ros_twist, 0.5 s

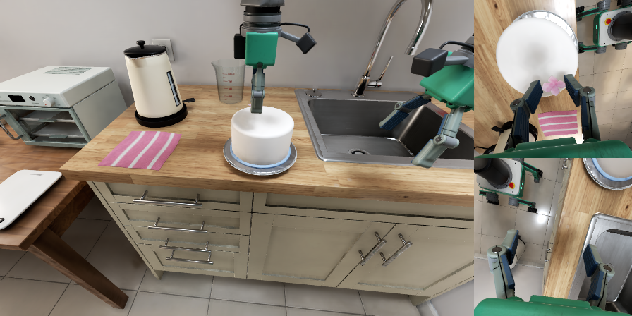R 431 -257 298, 0 26 -97, 100 0 0, 93. L 532 -2 315, -1 0 -100, -100 -3 1, 36. Base. Head 5 40. Camera 128 4 499, 76 7 -65, 9 -100 0

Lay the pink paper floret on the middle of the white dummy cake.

right_twist: {linear: {x: 0.000, y: -0.001, z: 0.000}, angular: {x: 0.00, y: 0.00, z: 0.00}}
right_gripper: {position: 0.093}
left_twist: {linear: {x: 0.044, y: -0.031, z: -0.067}, angular: {x: 0.00, y: 0.00, z: 0.00}}
left_gripper: {position: 0.032}
cmd_vel: {linear: {x: 0.000, y: 0.000}, angular: {z: 0.000}}
head: {pan: 0.00, tilt: 0.00}
